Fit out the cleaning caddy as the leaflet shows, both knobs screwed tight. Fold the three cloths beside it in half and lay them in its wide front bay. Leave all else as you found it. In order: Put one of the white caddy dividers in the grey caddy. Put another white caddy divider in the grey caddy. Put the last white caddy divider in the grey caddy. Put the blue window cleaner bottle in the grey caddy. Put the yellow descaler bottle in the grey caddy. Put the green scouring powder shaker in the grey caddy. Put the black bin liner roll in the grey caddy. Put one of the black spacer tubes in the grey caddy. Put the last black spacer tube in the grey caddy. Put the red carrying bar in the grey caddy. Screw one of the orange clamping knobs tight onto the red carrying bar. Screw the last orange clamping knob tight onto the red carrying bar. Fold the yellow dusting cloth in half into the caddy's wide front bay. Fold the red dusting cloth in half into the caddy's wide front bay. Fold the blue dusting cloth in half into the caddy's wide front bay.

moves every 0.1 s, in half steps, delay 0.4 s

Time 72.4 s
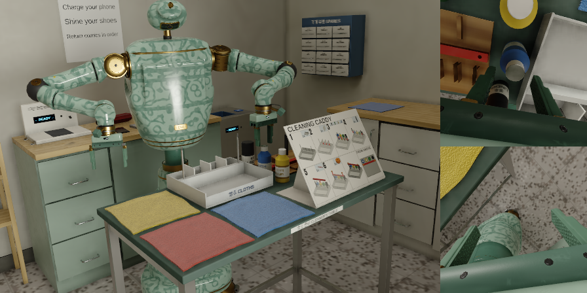C516 R380628636501599483400500492110e313552663 L533620661499600500420499440055e567553724

L500500502
hold
hold
hold
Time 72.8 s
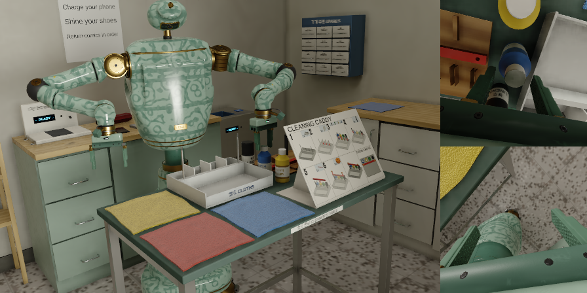C516 R380628636501599483400500492110e313552663 L533624661499600500420499440055e567555724

L500498500500500500460
L500498500500500500460
L500500500500500500460
L500500500500500500471
hold
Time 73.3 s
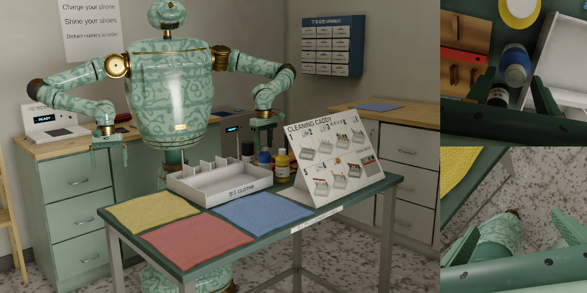C516 R380628636501599483400500492110e313552663 L533624661499600500420499440055e567555724

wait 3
L500486500
L500470500
L500450500500500498500
L496436501
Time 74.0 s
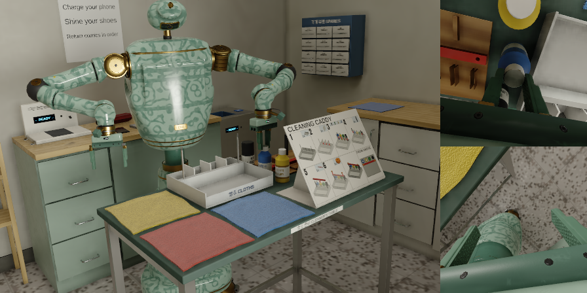C516 R380628636501599483400500492110e313552663 L533624661500600500420500440029e567555724

L494422499
L488416492
L469430475
L445450457
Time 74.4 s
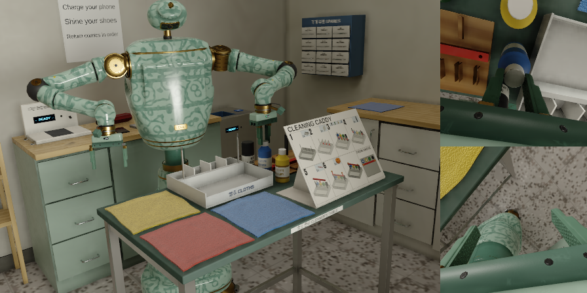C516 R380628636501599483400500492110e313552663 L533617661500600500420500440029e567553724

L431474446
L424488443
L422496443
L425498445
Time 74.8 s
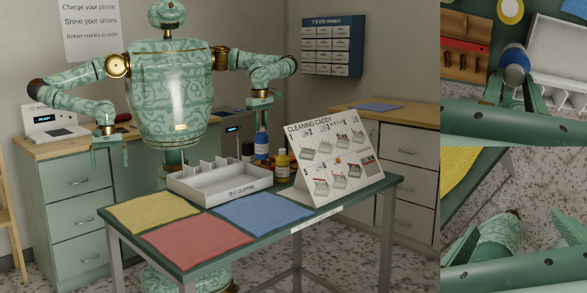C516 R380628636501598483400500492110e313552663 L528602658500600500420500440029e568546721

L421498448
L416498455e449506432
L411496470
L408498487
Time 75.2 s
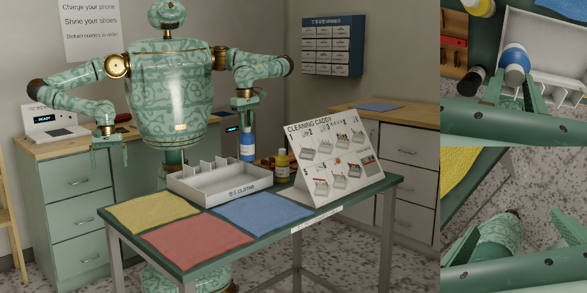C516 R380628636501599483400500492110e313552663 L512600646501600501420501440029e560544703

L407498503
L407498515
L408498521
L409498523e450500463
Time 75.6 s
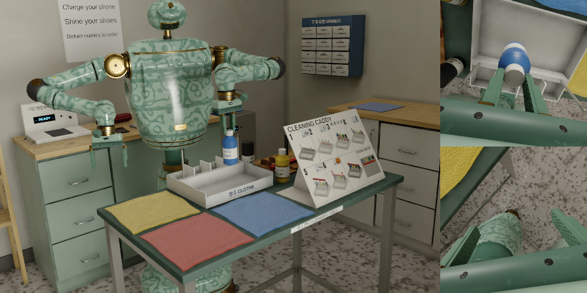C516 R380628635501599483400500492110e313552663 L495600638501600501420501440029e549545688

L409498523
L408498517
L409500495
L418504475
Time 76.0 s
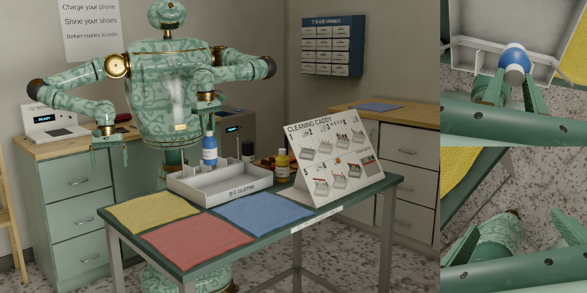C516 R380628636501599483400500492110e313552663 L475600642501600500420501440029e539543679

L437518467e435522478
L455532468
L478546482
L493560493
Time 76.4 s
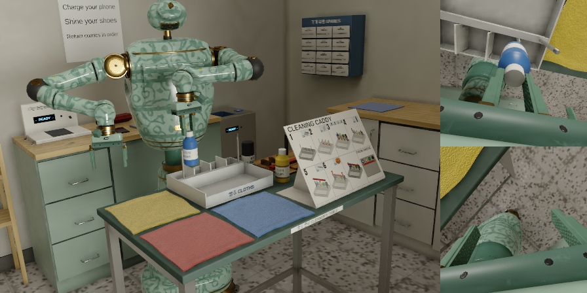C516 R380628636501599483400500492110e313552663 L456600643501600501420501440029e525542671

L504572499
L513578504
L504500497500500502500
hold
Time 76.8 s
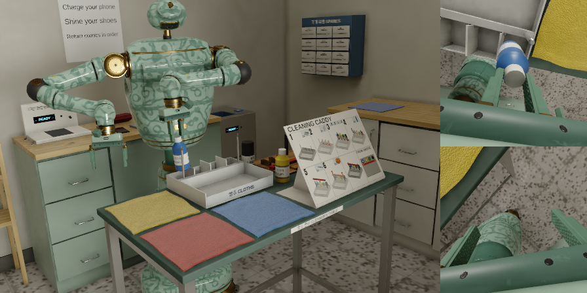C516 R380628636502598483400500492110e313552663 L447604638502600500420501440031e512545667

hold
hold
hold
hold
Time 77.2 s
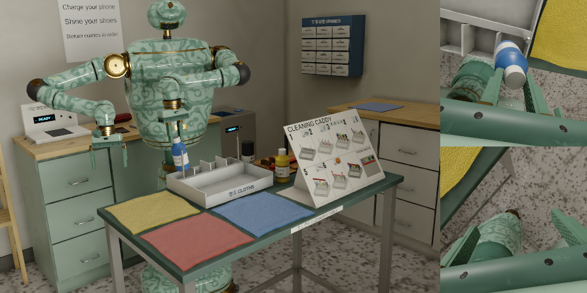C516 R380628636501599483400500492110e313552663 L446605637501600500420501440031e511546667

L502498502496500503500
L502498502495500505500
L503500504493500505500
L503500504493500507500
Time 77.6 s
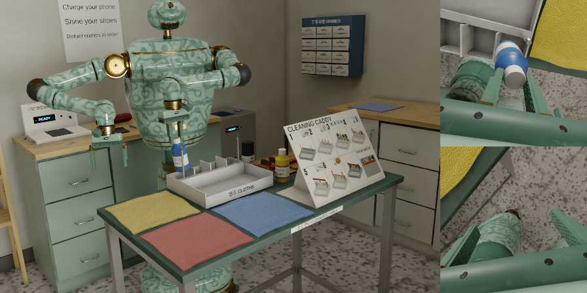C516 R380628636501598483400500492110e313552663 L446606637501600500420500440031e512547667

L503500504491500508500
L503500504491500508500
L503500504493500505500
L502500502497500505500
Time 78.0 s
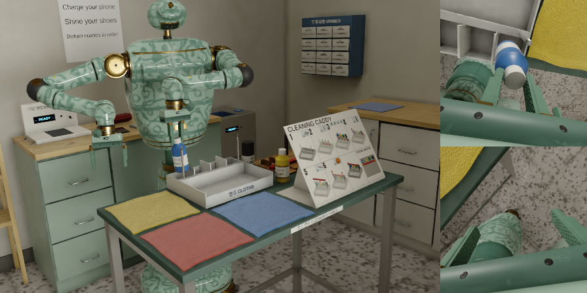C516 R380628636501599483400500492110e313552663 L447606637497600496420495440031e514548668

L500498502498500502500
hold
hold
hold
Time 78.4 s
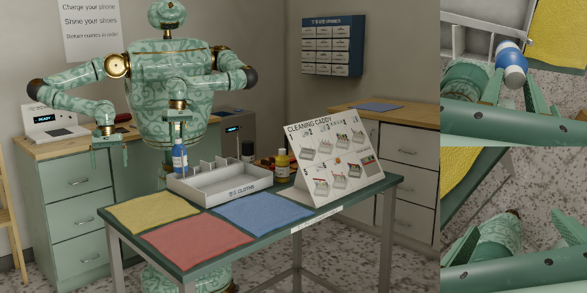C516 R380628636501599483400500492110e313552663 L447606638492599490420488441031e519551670

L500500500
L500502500
L500506500
L500508502
L500510502
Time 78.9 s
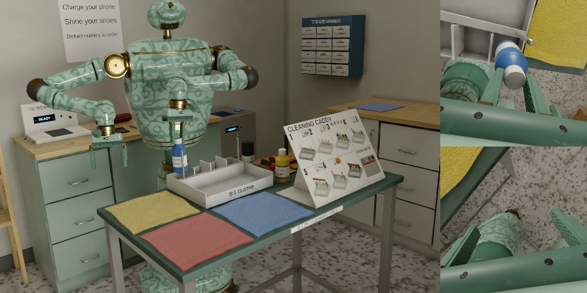C516 R380628636501599483400500492110e313552663 L447606638491599490420487441031e520551670

L500510502
L500508500
L500508500
L500510502
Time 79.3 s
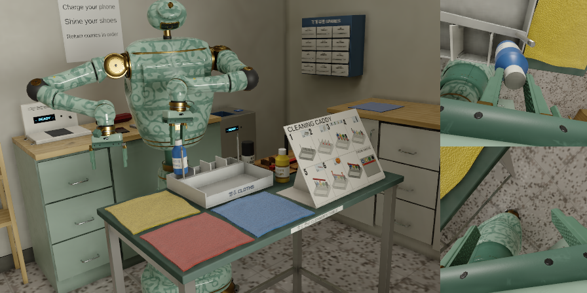C516 R380628636501599483400500492110e313552663 L447608638491599490420487441031e519552670

L500510502
L500508502
L500510500
L500510500
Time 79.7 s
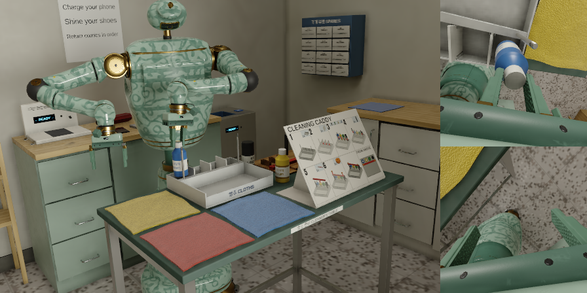C516 R380628636501599483400500492110e313552663 L447611638491599490420487441031e519554671

L500510502
L500508502
L500508502
L500510500
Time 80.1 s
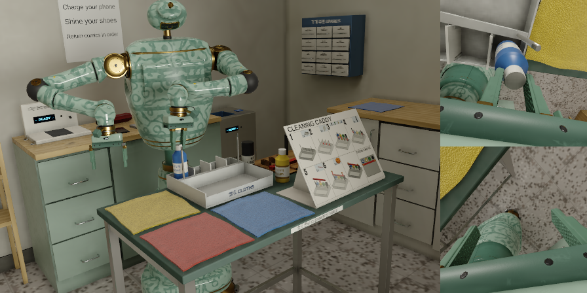C516 R380628636501599483400500492110e313552663 L447613638491599490420487441031e519555671

L500510500
L500510502
L500508502
L500508500
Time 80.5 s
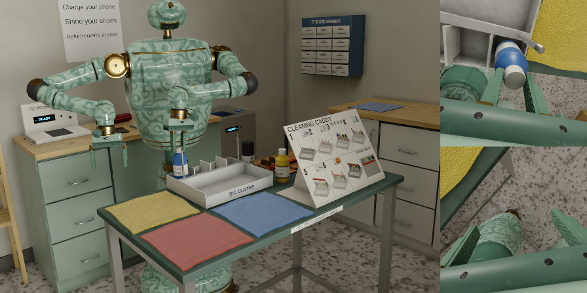C516 R380628636501599483400500492110e313552663 L447616638491599490420487441031e519557672

L500508500
L500510502e499516506
L500510502e499516506
L500510502e499510504
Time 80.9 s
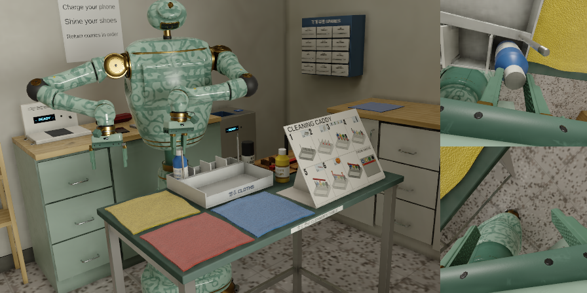C516 R380628636501599483400500492110e313552663 L447618638491599490420487441031e519559672

L500510500
L500510500
L500508502
L500498502
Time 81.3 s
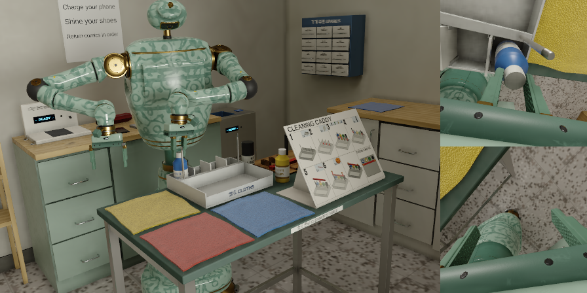C516 R380628636501599483400500492110e313552663 L447621638491599490420487441031e518561673

hold
hold
hold
hold
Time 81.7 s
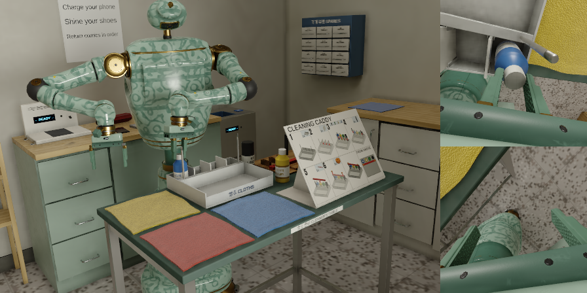C516 R380628636501599483400500492110e313552663 L447622638491599490420487441031e518562673

hold
L498500500500500500523
hold
hold
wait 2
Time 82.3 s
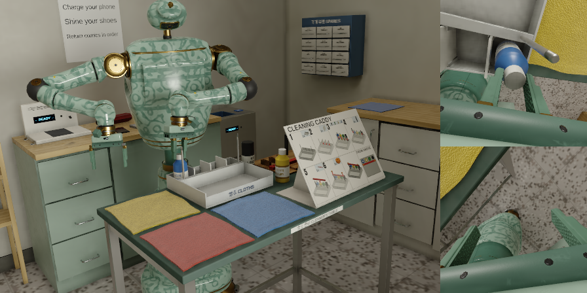C516 R380628636501599483400500492110e313552663 L447622638491599490420487441031e518562673

hold
L500484500
L500468500
L502454502
L502446502
L502446502
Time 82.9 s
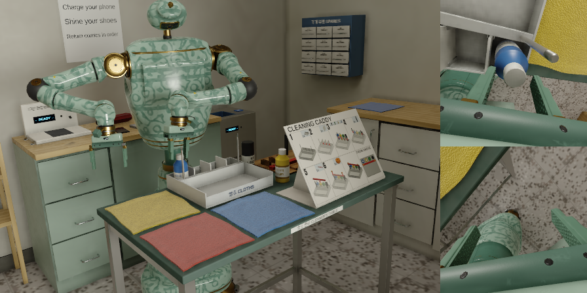C516 R380628636501599483400500492110e313552663 L447622638491599490420487441054e518562673

L502450502
L507458505
L513466506
L520474508502500498500
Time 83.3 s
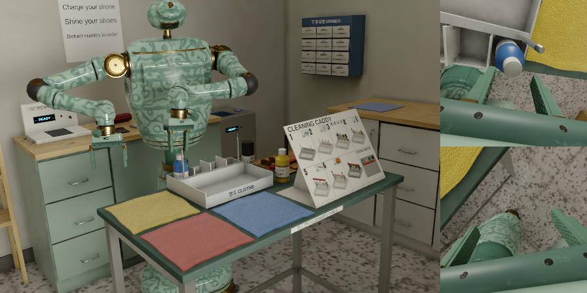C516 R380628636501599483400500492110e313552663 L447614638491599490420487441054e519556672

L525482512504500497500
L534488518505500495500
L547492522507500495500e533490514
L560496525509500494500e543492521
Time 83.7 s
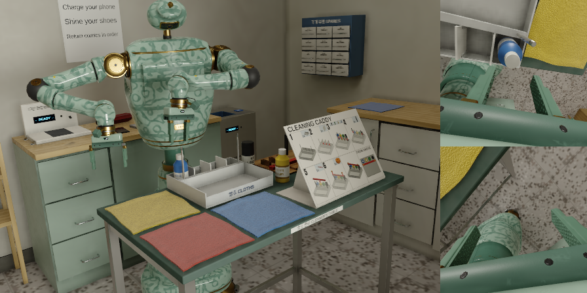C516 R380628636501599483400500492110e313552663 L449605638491599490420487441054e521550671

L570498527509500492500e548490526
L584498525509500492500e555490532
L592500521509500492500
L594504515
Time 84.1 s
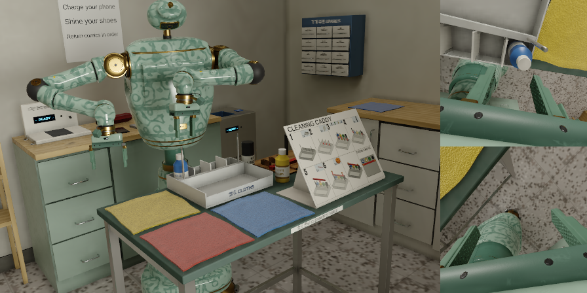C516 R380628636502599483400500492110e313552663 L456602642494600493420491441054e527546673

L593506509
L593508505
L594508503e551514557
L594508501
